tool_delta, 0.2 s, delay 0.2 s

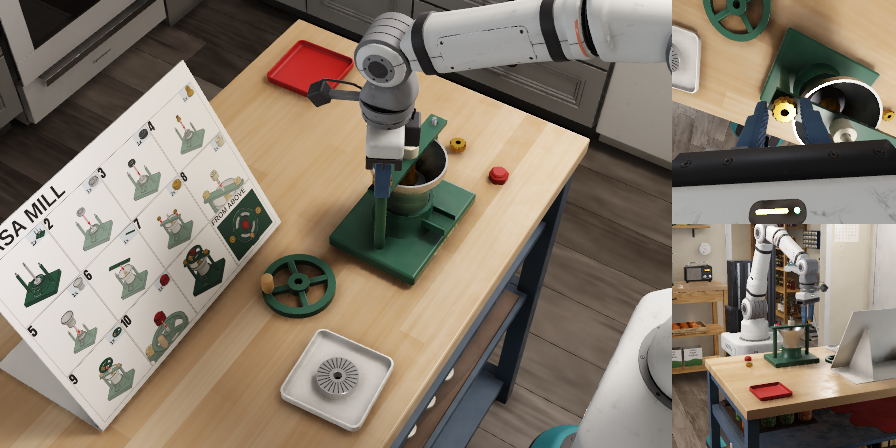R 60 940 866, -1 100 0, 6 0 100, 35. Base. Camera 1116, 0 77 64, 100 0 0

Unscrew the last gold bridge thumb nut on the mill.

R500500500500500500479 B500500500
